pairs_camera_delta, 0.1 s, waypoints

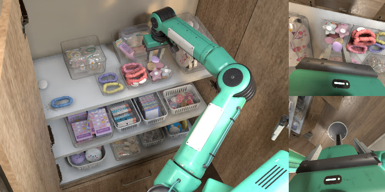R 426 133 1008, -9 62 78, 92 34 -17, 110. L 40 -155 1423, -13 55 83, -92 25 -31, 34. Camera 1090, 9 -62 -78

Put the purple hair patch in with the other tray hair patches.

R: position x=-1 y=-1 z=+1 | L: position x=-8 y=+13 z=+28 rotation rx=+0.1 ry=+0.0 rz=+0.0 grip=-4
